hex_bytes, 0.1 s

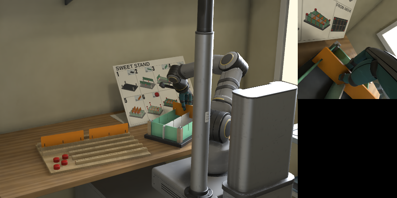R 169 653 1917, 2 100 1, 58 -2 82, 0, tips 13 32 104, 17 43 106, 3 44 106. Base. Camera 1597, 0 30 95, 100 0 0

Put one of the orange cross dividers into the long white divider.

8007FF835800800800FFF800800800800800800800800800800800800
